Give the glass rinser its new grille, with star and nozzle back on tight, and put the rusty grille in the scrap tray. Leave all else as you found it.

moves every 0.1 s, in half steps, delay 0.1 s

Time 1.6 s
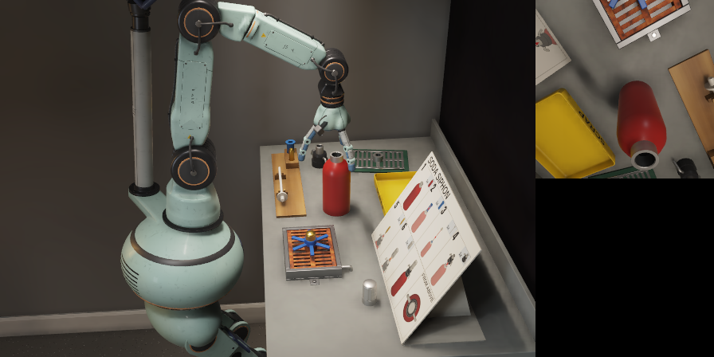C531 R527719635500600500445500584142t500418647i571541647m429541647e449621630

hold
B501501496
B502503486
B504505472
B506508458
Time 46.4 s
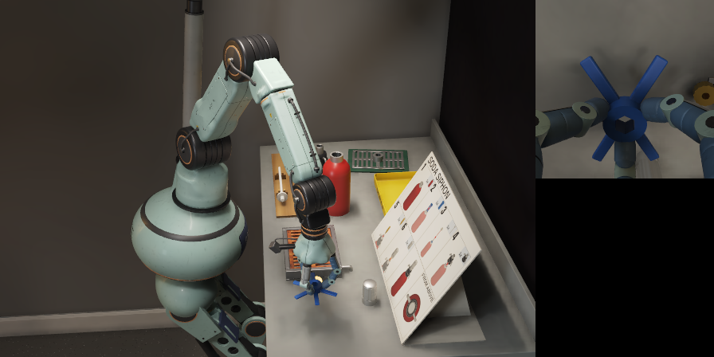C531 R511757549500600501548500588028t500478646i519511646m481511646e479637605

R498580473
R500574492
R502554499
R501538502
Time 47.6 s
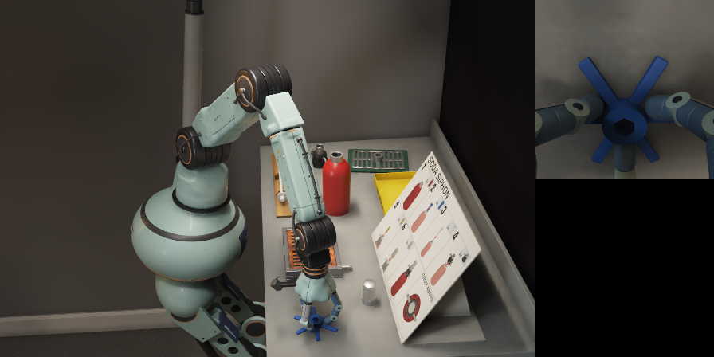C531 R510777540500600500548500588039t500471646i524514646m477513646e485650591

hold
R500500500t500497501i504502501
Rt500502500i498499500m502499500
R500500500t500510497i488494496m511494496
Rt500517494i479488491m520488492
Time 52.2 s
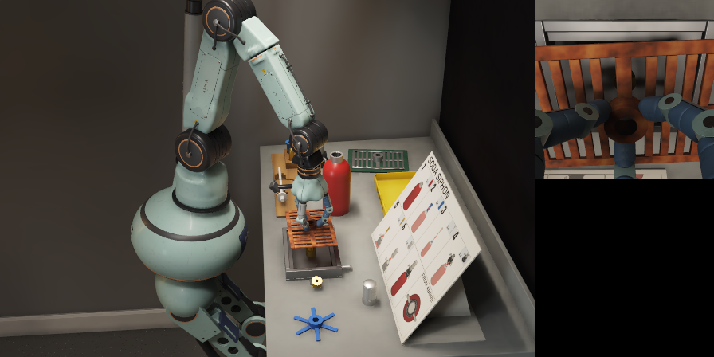C531 R511753606500600500548500588027t500480646i519510646m481511646e466624637

hold
hold
R512464511
R523430522
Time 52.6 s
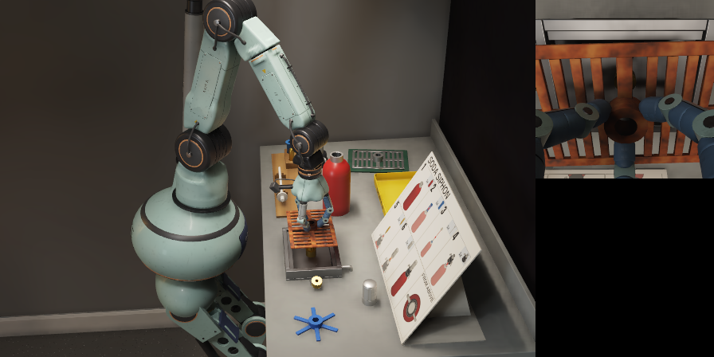C531 R511753606500600500548500588027t500480645i519510646m480511647e467624637

R530412531
R535408534500502500500
R540410538t500523487i467485477m533482476
R546418545
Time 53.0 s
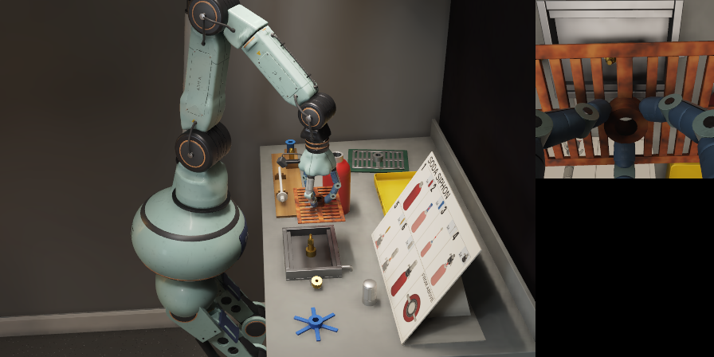C531 R517735612500600499548501588027t500480645i519510646m480511647e456621644

R558432556502502499500
R565450566
R571472573
R576486576
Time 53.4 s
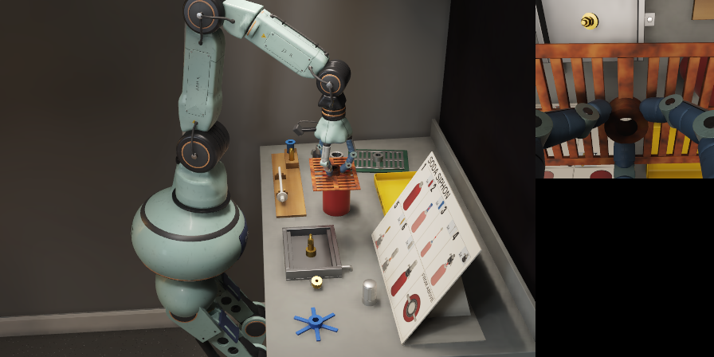C531 R527721622500600499549500587027t500480645i519511646m480511647e454621645

R577496578502502499500
R577502578t500522488m534483477
R578502573
R581502572
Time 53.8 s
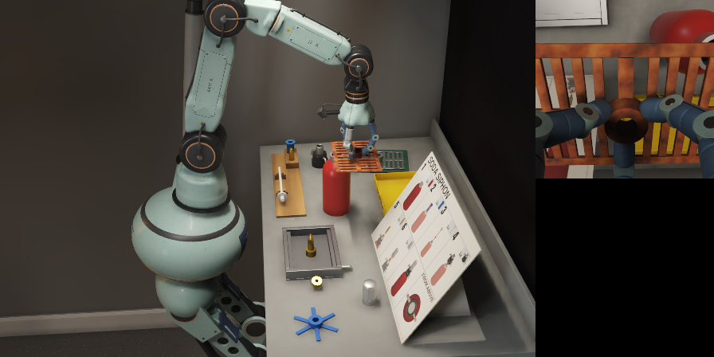C531 R545718640500600499550501586027t500480645i519511646m480511647e466623644

R586502566502502499500
R588504558
R593516548
R592530536499502498500
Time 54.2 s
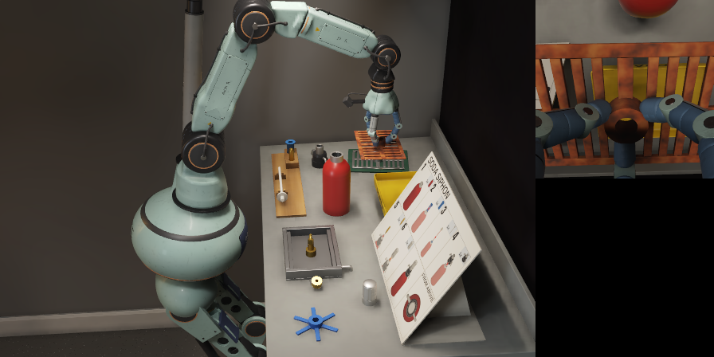C531 R564718655499600500551501586027t500480645i519511646m480511647e483630648

R576556524
R559582518
R545596512
R536602508501502498500
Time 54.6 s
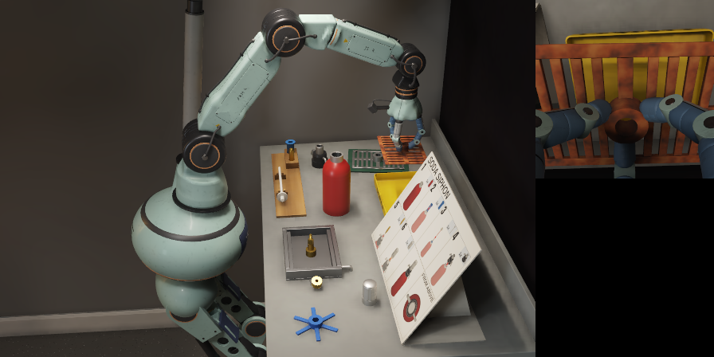C531 R581730662499600499552501586027t500480645i519511646m480511647e500641651

R527604507
R523604506
R513594502
R506580500i466485477m534484476
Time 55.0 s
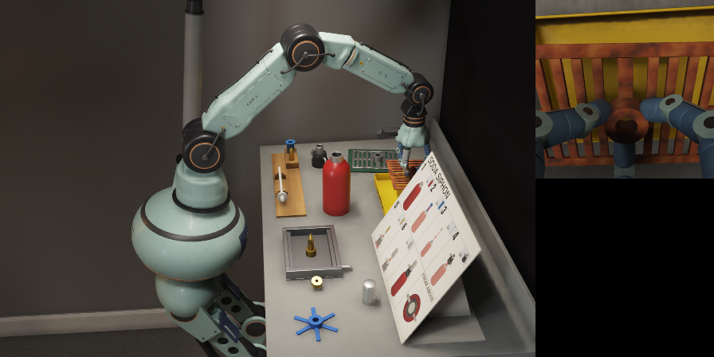C531 R588752664500600500553500585027t500480645i519511646m480511647e511652653

R499544498
R498514499
hold
hold
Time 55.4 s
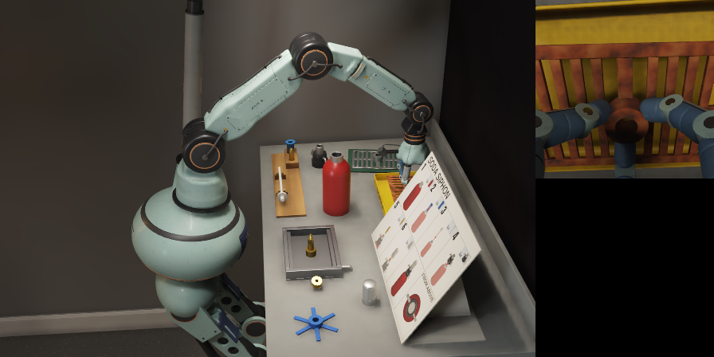C531 R589763664500600500552500585027t500480645i519511646m481512647e515657653

R502518499
R504538499500498500500
R504546499
R502542499
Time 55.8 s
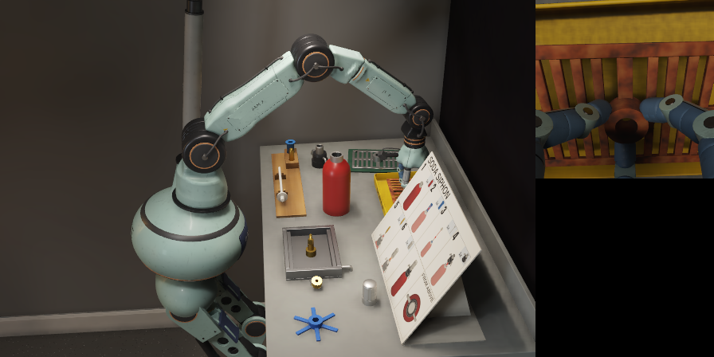C531 R589768664500600500552500585027t500480645i519511646m481512647e517659654

R500530500t500521489i466486477
R500522500t500516493i474488485m527487484
R500510500t500506498i490496496m510495496
Rt500499500i501500500m499501500
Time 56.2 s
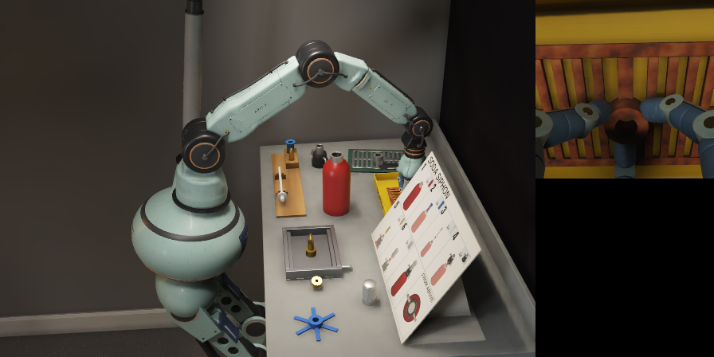C531 R589775664500600500552500586027t500480645i519511646m481512646e519663654

Rt500497500i502501500m498502500
Rt500495500i504502500m496502500
Rt500492500i506504500m494503500
Ri507505500m493504500
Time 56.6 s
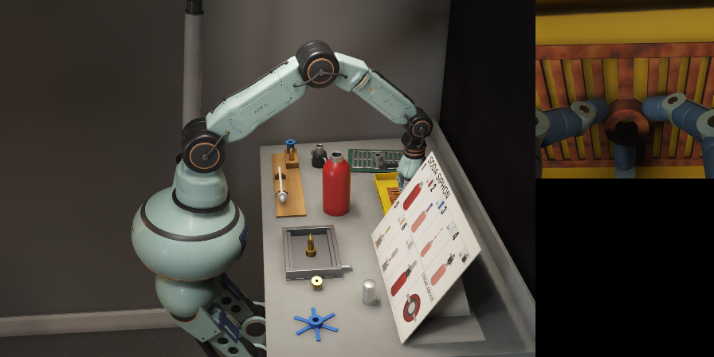C531 R589775664500600500552500586033t500476646i521512646m478513646e520663654

Ri507504500
Rt500498501i506503501m495503501
Rm496502501
R500500500
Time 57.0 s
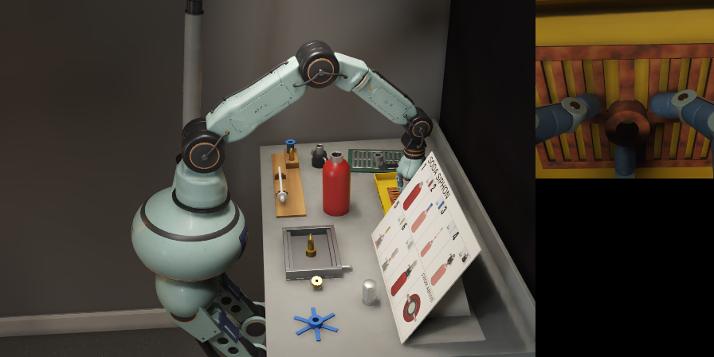C531 R589775664500600500552500586046t500470646i528516646m473516646e520663654

Rt500504499i496498499m504497499
Rt500510497i487493496m513492496
Rt500514495i482490493m519489493
Rt500496501i502501501m498501501
Rt500491503m493505503
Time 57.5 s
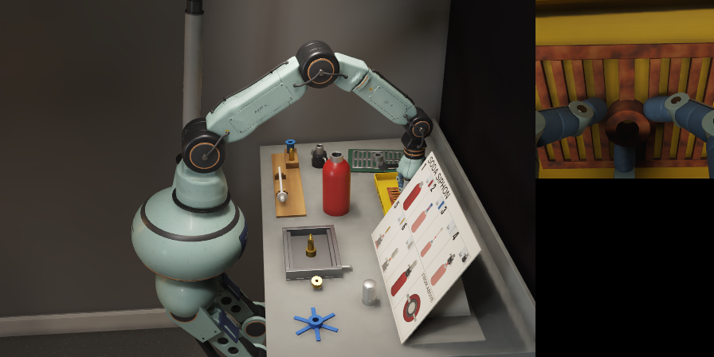C531 R589775664500600500552500586030t500478644i521511644m479511644e520663654

R500496500t500488503i509506503m491506503
R500482500t500495501i505503501
R500464500i502501500m497502500
R499442504m500500499
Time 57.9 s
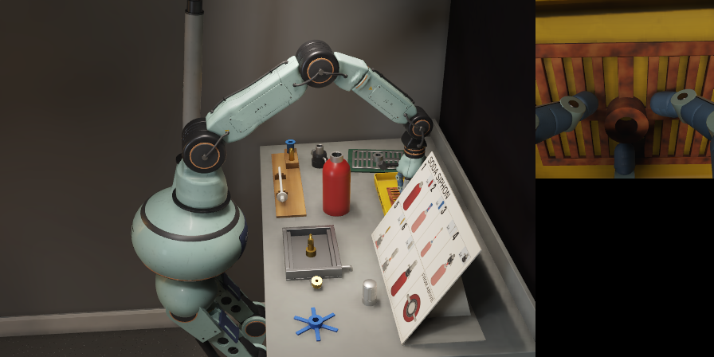C531 R589774664500600500552500586049t500467647i528516647m472516647e519662654

R498430513
R492432536
R485444563
R480470583
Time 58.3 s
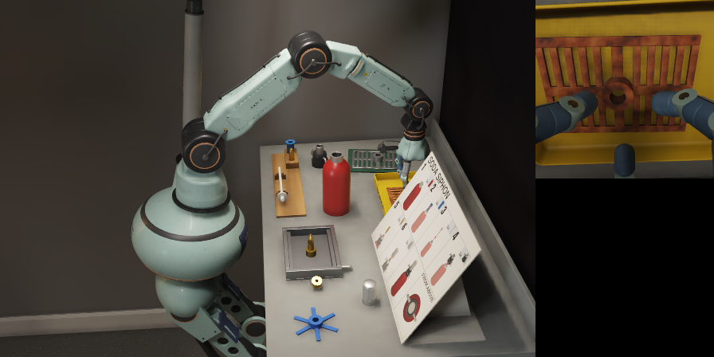C531 R588760668501600500552500586049t500467647i528516646m472516646e514655655

R479490592
R478500594
R478500594
R478500594
